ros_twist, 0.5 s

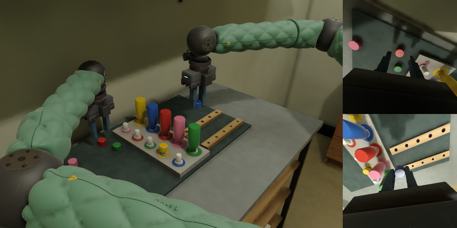R 727 -159 158, 0 0 -100, -15 -99 0, 27. L 943 90 61, 0 0 -100, 15 -99 0, 46. Base. Camera 236 523 610, 57 -64 -51, -74 -67 1

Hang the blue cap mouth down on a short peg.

right_twist: {linear: {x: -0.080, y: 0.217, z: -0.005}, angular: {x: 0.00, y: 0.00, z: 0.00}}
right_gripper: {position: 0.024}
left_twist: {linear: {x: 0.001, y: -0.001, z: -0.004}, angular: {x: 0.00, y: 0.00, z: 0.00}}
left_gripper: {position: 0.046}
cmd_vel: {linear: {x: 0.000, y: 0.000}, angular: {z: 0.000}}
